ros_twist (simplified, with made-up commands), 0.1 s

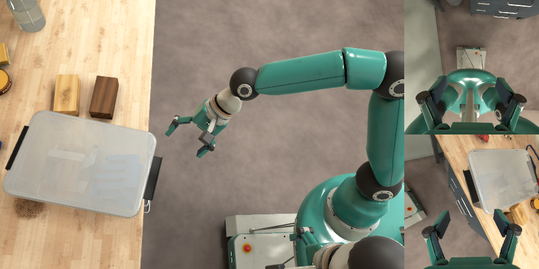R 571 -303 1040, 52 28 -81, 82 -45 37, 88. L 372 3 1180, 0 0 -100, 0 -100 0, 96. Camera 641 -7 1791, -14 -39 -91, -99 5 13

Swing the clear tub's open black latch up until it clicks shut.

right_twist: {linear: {x: 0.103, y: 0.062, z: -0.084}, angular: {x: -0.04, y: -0.51, z: 0.82}}
right_gripper: {position: 0.088}
left_twist: {linear: {x: 0.000, y: 0.000, z: 0.000}, angular: {x: 0.00, y: 0.00, z: 0.00}}
left_gripper: {position: 0.096}
